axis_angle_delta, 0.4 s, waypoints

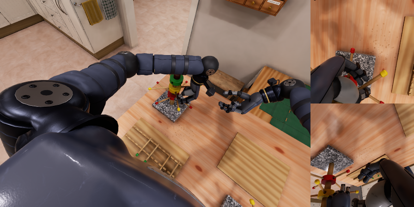R 562 -1 243, -27 95 -14, -35 -23 -91, 42, tips 15 18 125, 24 76 126, 7 75 125, -9 40 66, -21 39 59. L 462 174 193, -54 58 -61, -40 46 79, 11, tips 16 -34 124, 24 -60 125, 6 -60 125, -10 -42 57, -22 -41 52. Base. Head 38 59. Camera 104 41 762, 41 32 -86, 61 -79 0

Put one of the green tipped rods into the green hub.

right position: 0.0 0.0 0.0; thumb: 0.0 -0.1 -0.1; index: 0.0 0.1 0.0; ring: 0.0 0.0 0.0; little: 0.0 0.0 0.0
left position: 0.2 -0.4 0.3; gripper: 1.2; thumb: -0.1 0.1 0.0; index: 0.0 0.0 0.0; middle: 0.0 -0.1 0.0; ring: 0.0 0.1 0.5; little: 0.0 0.1 0.5
